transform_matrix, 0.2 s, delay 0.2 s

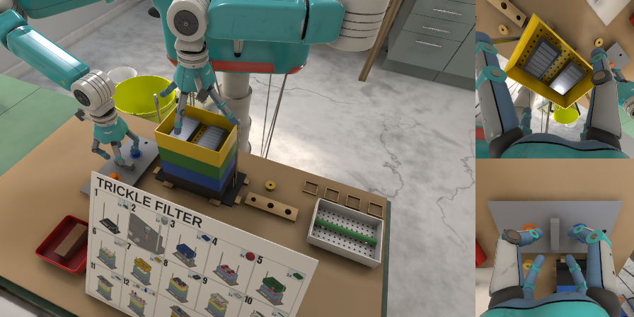R 339 -321 93, 0 0 -100, -39 92 0, 53, tips 0 -33 123, 34 0 123, 0 33 123, -34 0 123. L 360 -92 275, 1 -1 -100, 88 -47 1, 126, tips 0 73 124, 97 0 108, 0 -73 124, -94 0 111. Base. Camera 860 -15 702, -65 3 -76, -1 100 5
right matrix: -0.921 -0.389 0.004 0.339 -0.389 0.921 0.001 -0.321 -0.004 0.000 -1.000 0.093; gripper: 0.053; thumb: 0.000 -0.033 0.123; index: 0.034 0.000 0.123; middle: 0.000 0.033 0.123; ring: -0.034 0.000 0.123
left matrix: 0.469 0.883 0.007 0.360 0.883 -0.469 -0.006 -0.092 -0.002 0.009 -1.000 0.275; gripper: 0.126; thumb: 0.000 0.073 0.124; index: 0.097 0.000 0.108; middle: 0.000 -0.073 0.124; ring: -0.094 0.000 0.111
base: 0.000 0.000 0.000

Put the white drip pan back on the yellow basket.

left matrix: 0.469 0.883 0.006 0.407 0.883 -0.469 -0.005 -0.051 -0.002 0.007 -1.000 0.324; thumb: 0.000 0.074 0.124; middle: 0.000 -0.073 0.123; ring: -0.096 0.000 0.108
